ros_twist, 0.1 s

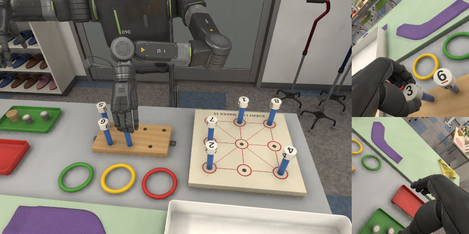R 410 -336 302, 0 0 -100, 100 0 0, 96, tips 15 -12 123, 21 106 124, 4 106 125, -13 107 122, -28 104 102. L 564 -4 128, 0 0 -100, -100 -1 0, 26, tips 16 -25 124, 21 -67 125, 5 -66 125, -12 -78 122, -27 -80 109. Camera 1120 171 661, -74 -2 -68, 1 100 -4

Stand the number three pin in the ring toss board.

right_twist: {linear: {x: 0.000, y: 0.000, z: 0.000}, angular: {x: 0.00, y: 0.00, z: 0.00}}
right_gripper: {position: 0.096}
right_thumb: {thumb_x: 0.000, thumb_y: 0.000, thumb_z: 0.000}
right_index: {index_x: 0.000, index_y: 0.000, index_z: 0.000}
right_middle: {middle_x: 0.000, middle_y: 0.000, middle_z: 0.000}
right_ring: {ring_x: 0.000, ring_y: 0.000, ring_z: 0.000}
right_little: {little_x: 0.000, little_y: 0.000, little_z: 0.000}
left_twist: {linear: {x: -0.005, y: 0.021, z: 0.120}, angular: {x: 0.00, y: 0.00, z: 0.00}}
left_gripper: {position: 0.011}
left_thumb: {thumb_x: 0.000, thumb_y: 0.000, thumb_z: 0.000}
left_index: {index_x: 0.000, index_y: 0.000, index_z: 0.000}
left_middle: {middle_x: 0.000, middle_y: 0.000, middle_z: 0.000}
left_ring: {ring_x: 0.000, ring_y: 0.000, ring_z: 0.000}
left_little: {little_x: 0.000, little_y: 0.000, little_z: 0.000}
